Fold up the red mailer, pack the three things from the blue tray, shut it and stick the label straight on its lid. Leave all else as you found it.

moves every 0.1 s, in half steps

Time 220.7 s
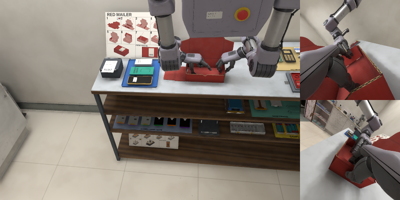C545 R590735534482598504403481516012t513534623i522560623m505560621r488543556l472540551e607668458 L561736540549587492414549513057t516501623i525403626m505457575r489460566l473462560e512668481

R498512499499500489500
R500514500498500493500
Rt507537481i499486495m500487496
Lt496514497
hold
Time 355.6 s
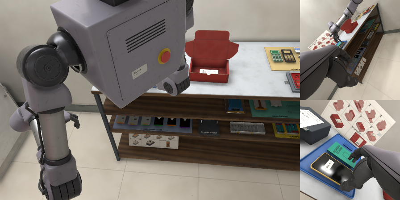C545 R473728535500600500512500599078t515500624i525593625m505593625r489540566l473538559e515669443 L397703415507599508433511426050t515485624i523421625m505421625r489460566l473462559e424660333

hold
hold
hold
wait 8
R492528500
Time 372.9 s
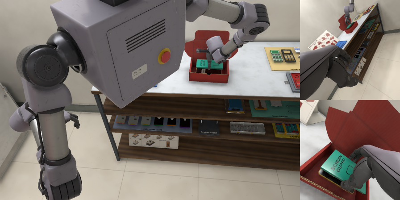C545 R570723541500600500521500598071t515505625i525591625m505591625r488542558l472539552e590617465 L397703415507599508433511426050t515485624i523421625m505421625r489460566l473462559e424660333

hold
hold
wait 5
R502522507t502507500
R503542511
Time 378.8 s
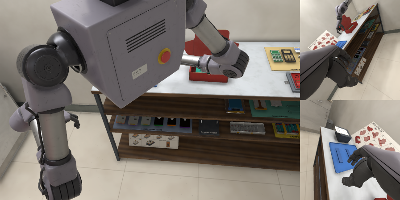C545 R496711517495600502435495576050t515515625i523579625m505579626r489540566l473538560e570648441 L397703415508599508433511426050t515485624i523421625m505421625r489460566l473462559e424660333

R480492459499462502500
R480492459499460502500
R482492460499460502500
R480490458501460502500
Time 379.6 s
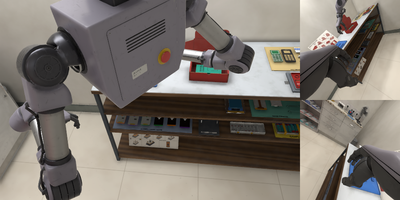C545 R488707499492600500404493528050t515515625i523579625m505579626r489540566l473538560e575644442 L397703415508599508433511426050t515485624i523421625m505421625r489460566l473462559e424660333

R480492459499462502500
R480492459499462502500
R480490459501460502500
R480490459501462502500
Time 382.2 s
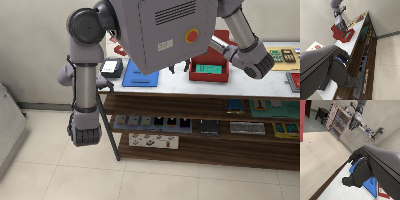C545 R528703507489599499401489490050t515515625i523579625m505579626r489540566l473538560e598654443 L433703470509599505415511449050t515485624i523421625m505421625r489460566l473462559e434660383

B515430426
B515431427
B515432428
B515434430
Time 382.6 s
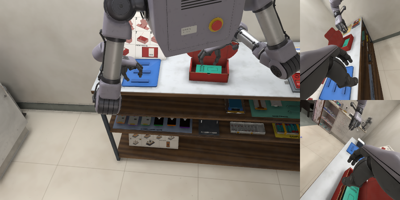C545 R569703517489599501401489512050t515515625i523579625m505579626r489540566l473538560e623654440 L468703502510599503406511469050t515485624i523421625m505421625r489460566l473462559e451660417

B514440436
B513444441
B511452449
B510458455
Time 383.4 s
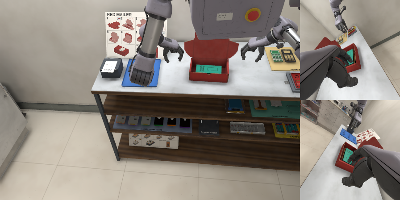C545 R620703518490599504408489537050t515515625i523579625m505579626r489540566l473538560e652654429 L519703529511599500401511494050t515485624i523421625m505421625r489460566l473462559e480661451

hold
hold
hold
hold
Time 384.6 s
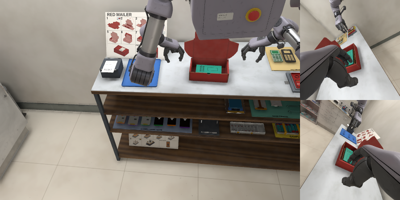C545 R620703518490599505408489537050t515515625i523579625m505579626r489540566l473538560e652654429 L519703529511599500401511495050t515485624i523421625m505421625r489460566l473462559e480660451

R504486524521476506500 L502488530516522488500
R506482533527472507500 L504484540521528485500
R504484530527472507500 L502484538520526487500
R505484528527472507500 L500486537521528485500
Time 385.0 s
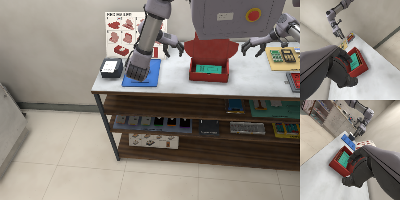C545 R620699525483596521403480514050t515515625i523579625m505579626r489540566l473538560e662651434 L520700537522597512403520517050t515485624i523421625m505421625r489460566l473462559e475660459

R504484530527472507500 L502486538521528485500
R506482533529472508500 L502486540521528485500
R506484531527472507500 L502486538520528487500
R506484531527472507500 L502486538521528485500
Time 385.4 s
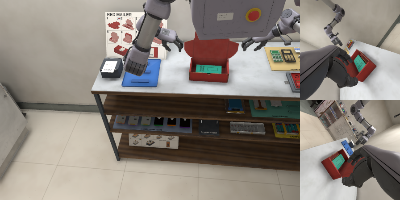C545 R621695532472589535404474489050t515515625i523579625m505579626r489540566l473538560e670648441 L521696546536591520412526540050t515485624i523421625m505421625r489460566l473462559e473660469

R504484530527472509500 L502486538519526484500
R505486528527472509500 L500486537518526486500
R506486531527470507500 L502486540520528487500
R506484533528472505500 L502486540520528487500
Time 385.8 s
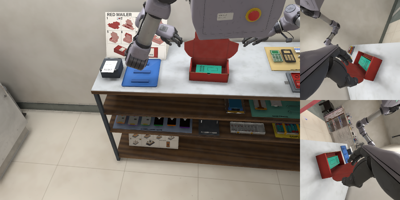C545 R622692538459579545410474464050t515515625i523579625m505579626r489540566l473538560e674648449 L521693554549584524425527560050t515485624i523421625m505421625r489460566l473462559e474660479

R506484531525474507500 L502488540521528485500
R504492518515484504500 L502488538518526486500
R500498506 L503488536518524486500
R498500499500498500500 L502492523510516492500
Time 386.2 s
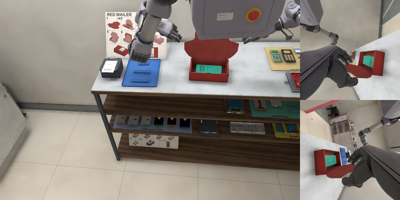C545 R622690542452574548415476453050t515515625i523579625m505579626r489540566l473538560e674649454 L522690562562574525440525576050t515485624i523421625m505421625r489460566l473462559e477660491

R500500500
L500500500500500500500
hold
hold
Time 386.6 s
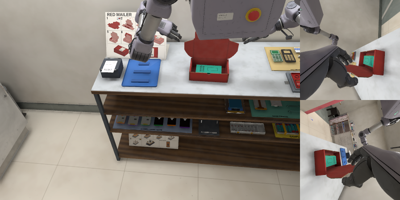C545 R622690542452574547415476453050t515515625i523579625m505579626r489540566l473538560e674649454 L522690562563574524441525577050t515485624i523421625m505421625r489460566l473462559e478660492

hold
hold
R498500499
L498502499
R498500499
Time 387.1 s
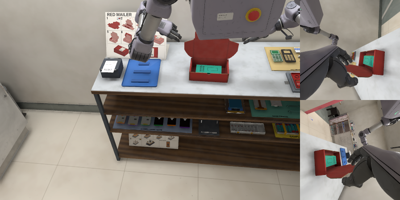C545 R622690542452574547415476453050t515515625i523579625m505579626r489540566l473538560e674650454 L522690562563574524441525577050t515485624i523421625m505421625r489460566l473462559e477660492

hold
hold
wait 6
R482510528492504506500 L530508518492496498500
R462520556487506511500 L559518534485492496500
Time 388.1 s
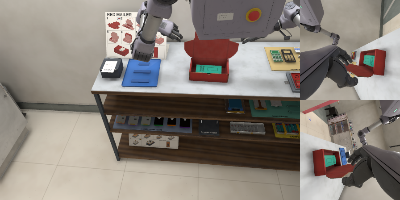C545 R619692545451574545415471455050t515515625i523579625m505579626r489540566l473538560e671652456 L526692564563574523440528575050t515485624i523421625m505421625r489460566l473462559e480661494

R451522561489506511500 L567522534485494496500
R452522539492504506500 L557524517490496497500
R454528519 L550528499
R456528511 L545526493
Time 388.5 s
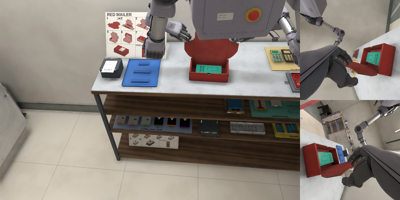C545 R609697553449574543416466459050t515515625i523579625m505579626r489540566l473538560e653663465 L538697567564574520439534571050t515485624i523421625m505421625r489460566l473462559e494663499

R456526511 L544526491500500500500
R461524508498502501500 L542524490498498499500
R474516504490508506500 L527516493488490499500
R492508500481518509500 L509508496478482498500
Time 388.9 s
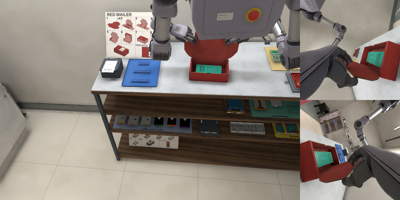C545 R602701554448575542415462463050t515515625i523579625m505579626r489540566l473538560e643666467 L545701566564575518436538566050t515485624i523421625m505421625r489460566l473462559e501665497

R499504498476522514500 L501504498472478497500
R501504498473524516500 L498502499470478496500
R500502500476522514500 L498502499472478497500
R500502500476524514500 L500502500472476497500
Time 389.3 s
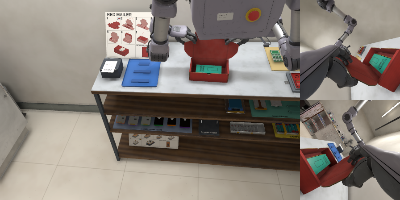C545 R602701554447577536416448486051t515514625i523579625m505580626r489540566l473538560e644666464 L545702566563577512428552545050t515486624i523421625m505420625r489460566l473462559e498665495

R497502495476524514500 L499502496472476497500
R496502493477524517500 L500502492472476495500
R496504491479524517500m500498499 L501504490473476493500m500502500
R494504490478524519500 L501504490473476493500t502500500
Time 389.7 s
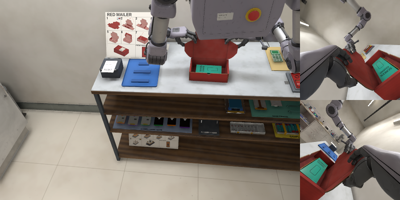C545 R601702552444576532422438510051t512514624i523579625m505581625r489540566l473538560e645665459 L545702564564576508424562521051t513486624i523421625m505419626r489460566l473462559e495666491

R494504490480524520500t503500500 L501504490474476489500t503500500
R494504490484524523500 L503506488475476485500m500503499
R492506490485526525500t504500500m500498500 L503506488477474484500t504500500
R492506492487526526500t505500500m500498500 L503506488478474482500t504500501
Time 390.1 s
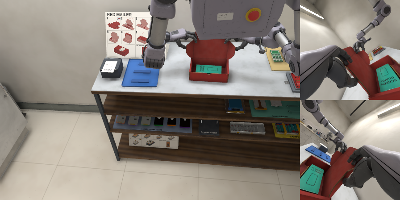C545 R600702551438571534436429531051t513514624i523579625m505580625r489540566l473538560e646664453 L546702562571571507429571497050t514486624i523421625m505421625r489460566l473462559e493666485

R492506492490524528500 L503506490481476478500t504500501
R491506494494524530500t505500500m500498500 L504506491483476477500t504500501m500502500
R491508494497524528500 L509508490486476476500
R487508493499524529500 L509508488488474474500
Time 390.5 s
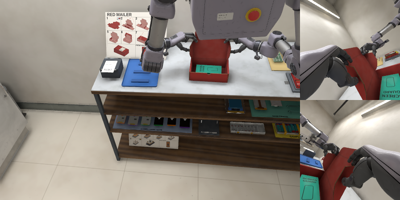C545 R598703550431559542458420543050t516514624i523579625m505578625r489540566l473538560e645663448 L547703560580559512444580477049t516485625i523421625m505422625r489460566l473462559e491666478

R489506495503524528500t503501500 L509508490491476473500m500500501
R491506496505522528500t502499500i500502500m500502500 L506508493493478471500t502502500i500499500m500498501
R505506495515512523500t502495500i500505500m500507500 L494504498505486472500t501506499i500495500m500493500
R521502497526502517500t501490500i501508500m500510500 L478502505517496474500t501511499i501492500m500489500
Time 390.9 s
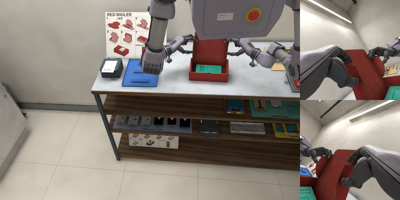C545 R598704549427543554478411540057t517511624i524583625m505582625r489540566l473538560e643664446 L547703559588542522464589472056t517489624i524418625m505417626r489460566l473462559e490667475

R531498502533498515500t501490500 L470500513524502473500t500511499m500489499
R530498504531496515500t500492500 L471498515523504475500t500508500m500492499
R521498506510490515500t499496500 L482498514505510483500t499505500m500496500
R514498510488484515500 L492498516482518491500t499502500i500499500m500502500
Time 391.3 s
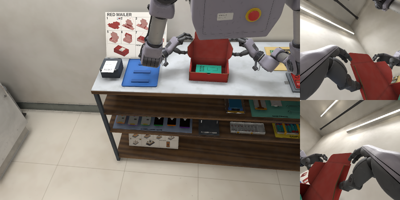C545 R603702550421527555487405527072t517501624i524588625m505588625r489540566l473538560e645665456 L542703562594527520477595481074t516499624i524413625m505408625r489460566l473462559e490665487

R510500515476480514500t498501500 L497498520470522496500t499500500
R510500517474478514500 L499498518469520498500t500498500m500503500
R507500519472478513500t499503500 L501500519469520500500t500496500
R507498519472480513500t500503500 L499500518469522500500t500496500
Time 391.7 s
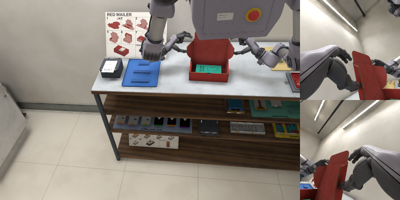C545 R605702553411528537491411544071t515502624i524588625m505588625r489540566l473538560e647665462 L542702565596527500474589463070t515497624i524412625m505412625r489460566l473462559e491663496

R508498517474480514500t500503500 L499500520469522498500t500496500
R506500516474480512500 L499500518471520501500
R502498515474482504500 L505498514475516508500
R496496509475486493500t500501500 L508496508479514515500
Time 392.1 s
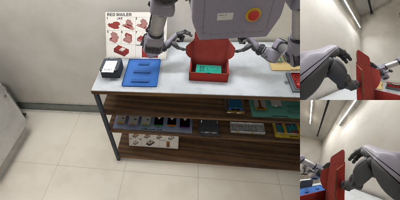C545 R605702555406527521489419557069t515504624i524588625m505588625r489540566l473538560e648664469 L542702568595527483468581451068t515495624i524412625m505412625r489460566l473462559e492660505

R489494503477488484500 L512496501486512523500
R485494502479490476500 L516494496492512531500
R482492504481490472500 L518490494493510535500
R481490503479492472500 L519490493493508535500t500500501
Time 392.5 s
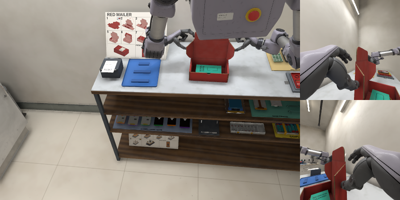C545 R602701555411546506470433568068t514505624i524588625m505588625r489540566l473538560e649664465 L545701567584546471446566448068t515494624i524412625m505412625r489460566l473462559e493663499

R479490501480492474500t501501501 L520492493494506531500
R475492500485494477500 L523494492495506526500
R468498498492500490500t502502501 L528496487497502512500
R464500497498504499500 L532500482498496499500t501499500
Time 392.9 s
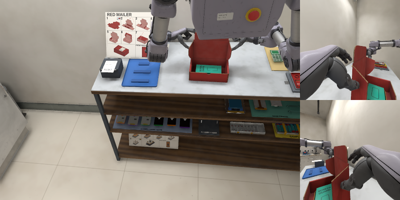C545 R597701555417556500461444573069t514504625i524588625m505588625r489540566l473538560e644666462 L550701565576556467436556448069t514496625i524412625m505412625r489460566l473462559e497665494

R472502495501504504500t502503500 L521504483
Lt502497500
Rt502504500
L502500501
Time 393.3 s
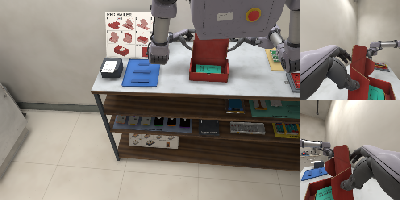C545 R595701555417556501463443573069t514504624i524588625m505588625r489540566l473538560e641666461 L552701564577556468437556447069t515496624i524412625m505412625r489460566l473462559e498666491

Lt502496500
Rt503504500
hold
Rt503504500
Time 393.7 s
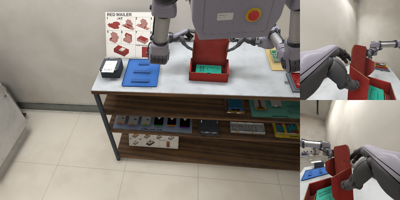C545 R595701555417556501463443573068t515505624i524588625m505588625r489540566l473538560e641666461 L552701564577556468437556447068t515495624i524412625m505412625r489460566l473462559e498666491

hold
Rt502505500 Lt501497500
hold
Lt501497500
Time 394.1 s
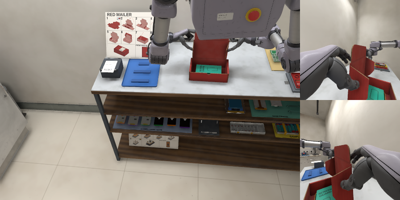C545 R595701555417556501463443573067t515506624i524588625m505588625r489540566l473538560e641666461 L552701564577556468437556447068t515494624i524412625m505412625r489460566l473462559e498666491

hold
R497500497504500501500 L501500496503502497500
R494504482515494504500 L496504482515508490500
R492508467530486506500t501503501 L492510467525512484500
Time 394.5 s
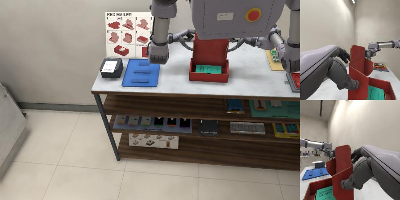C545 R594701552416554502461437568066t516507624i524588625m505588625r489540566l473538560e641666461 L552701561578555469438563454067t515493624i524412625m505412625r489460566l473462559e498666492

R490514458536484505500 L491514456529516483500
R490514458534484503500 L493514457531518483500t501499501
R490518460535482501500t500501500 L494516459531518483500
R489520462533480499500 L496520462532520488500t501500501
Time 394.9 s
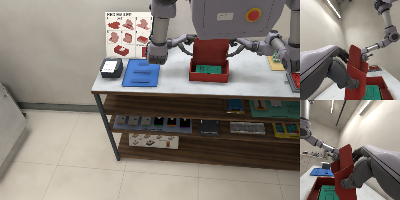C545 R592704544415553505455422544065t516508625i524588625m505588625r489540566l473538560e642666460 L550704553580552471441578477066t516492625i524412625m505412625r489460566l473462559e496666491

R488520468531478492500t500499500 L497520466533520494500
R489518472531478485500 L499518471533522500500t500501500
R488518476529478483500 L501518473532522504500
R489518478527480482500t499500500 L502518476531520506500
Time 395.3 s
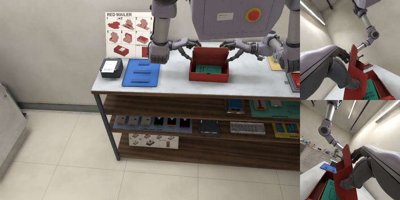C545 R590708538420560505442421519068t517506625i524588625m505588625r489540566l473538560e640667462 L550708547575560473439579505068t517495625i524412625m505412625r489460566l473462559e498666492

R491518481528482479500t498500500 L500518477533518509500t499500500
R494518482528482474500 L497518481534518511500
R496518482526484474500 L498518483536516514500t499496500i500502500m500502500r500500499
R496514484525486478500t498503500 L498514485532514513500t499493500i500504500m500504500r500499498l500500498
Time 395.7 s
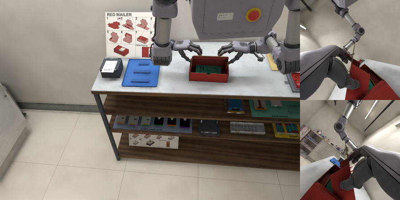C545 R590712534430571508428430497070t516504625i524589625m505588625r489540566l473538560e636667460 L549713543567571481435569531066t516493625i524412625m505413625r489460566l473462559e501667489

R497510489516492486500t499505500i500496500m500498500l500500499 L497510489519508507500t500493500i500505500m500504500r500500497
R499504498506496493500t500507500i500494500m500496500r500500498l500500498 Lt500494500i500505500m500504500r500500497l500500497
Rt500507500r500500497l500500497 Lt500495500i500506500m500503500r500500497
Rt500508500i500494500m500497500r500500497 Lt500495500i500505500m500503500r500500497l500500498
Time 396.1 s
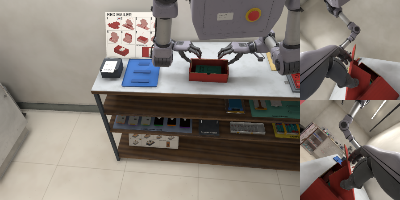C545 R590713534433574510425434492065t516506625i524587625m505584625r489540564l473538558e635667459 L548713542566574483435567536058t515489625i524415625m505417625r489460562l473462556e502667488

Ri500494500m500497500r500500497l500500498 Lt500497500i500504500l500499498
Rr500500497l500500498 Lt500498500i500503500r500499499
Rt500505500i500496500m500499500l500500498 Lt500499500m500499500r500499500l500499500
Rt499503500i500497500m500501500r500501499l500501498 Li500502500r500499501l500500501
Ri500498500l500501500 Lt500500499r500500502l500500502
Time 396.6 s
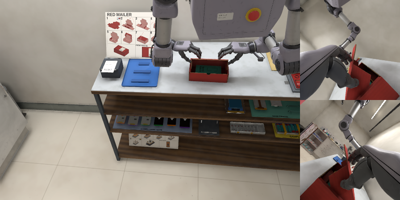C545 R590713534433574510426434492063t516506624i524586625m505582625r489540561l473538555e635667459 L549713542566574483435567536058t515490625i524416625m505418625r489459561l473461555e502667488

R499496502t499502500m500502500r500501501 L501500498501500502500
R505474512504496501500t499498501i500503502m500506501r500500502l500500502 L498500493505496512500r500501502l500501502
R506456524510494503500t499490501i501512502m500514501r500499504l500499503 L495500486506490522500t500503500i500497500m500497500
R491474549520488503500t500486499i501514500m500518500r500499504l500499504 L493500481507488527500t499501500i500500501m500498500r500501504l500501503
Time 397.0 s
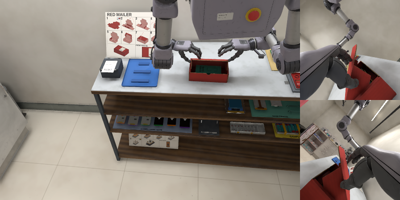C545 R590708536432573511426434488073t515502626i524591627m505590626r489541563l473538557e636667461 L548713541560579487428560536059t515490624i524415625m505417625r489460563l473462557e502668483

R469508568528484505500t500488498i501512498m500514499r500500503 L493500481507488527500t500504500i500497500m500495500r500500503
R456524581533482507500i501507498r500500502 L494500490506492518500t500503500i500497500
R452526578533482507500
R443534566526486505500 Li500499500
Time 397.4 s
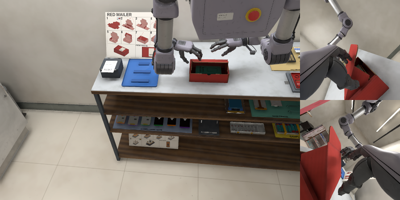C545 R582711552427566518433435464096t515491624i526603625m505603625r489540566l473538559e627667481 L547713539550587493419549533067t515494624i524412625m505412625r489460566l473463560e504669475

R436540547516490502500
R432548523511494499500
R437548504
R458542487503500495500 Li500501500
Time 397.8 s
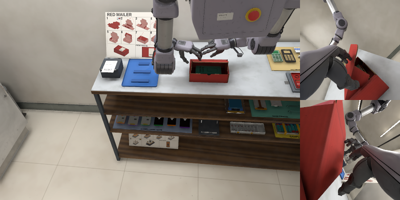C545 R568721558425564519436438455096t515490624i526603625m505604625r489540566l473538559e617664494 L547714539550587493419549533068t515494624i524411625m505412625r489460566l473463560e504668475

R482530481505498495500 L499496498t500501500i500499500m500498500
R498516485 L491474487499496498500t500505500i500496500m500495500
L481456478493492496500t500508500i501491499m500492500
L483466477485486494500i501493500
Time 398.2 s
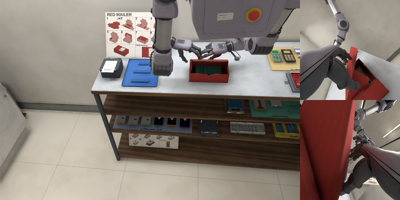C545 R566725556426565520435440453096t515490624i526603625m505604625r489540566l473538559e615664493 L545710537551586493419550531074t515497624i525408625m505409625r489460566l473463560e500668472

R501502498501500498500 L494488482477478492500i500497500
R501506496505498495500 L503502480473474491500i500501500
R498510493510496492500 L504506478474472489500
R496512491513496489500 L504508476474474489500i500501500
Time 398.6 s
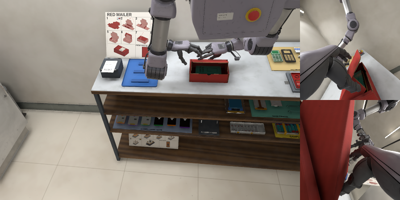C545 R566725556428566522434444450096t515490624i526604625m505604625r489540566l473538559e614665492 L545707533558581488419559506084t515503624i525404625m505404625r489460566l473463560e494667465

R496514491513496489500 L504508476474474489500
R496518491513496491500 L504508478474474489500
R498520493510496492500 L504508478473472491500
R498520493508498494500t501500500i500498501 L504508476473472491500
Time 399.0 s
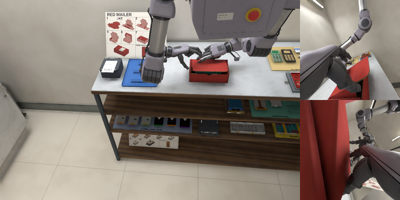C545 R566728555431568525432452444096t513490623i526605624m505604625r489540566l473538559e612665490 L546709528566573485425563479083t515503624i525404625m505404625r489460566l473463560e490665457

R500522494508498494500i500497501 L507506475474472489500
R498522493508498494500i499494501 L505508474474474489500
R496522493506500493500t504500500i499493502 L505508474473474491500
R498518491t505500500i499492502 L505508474473472491500
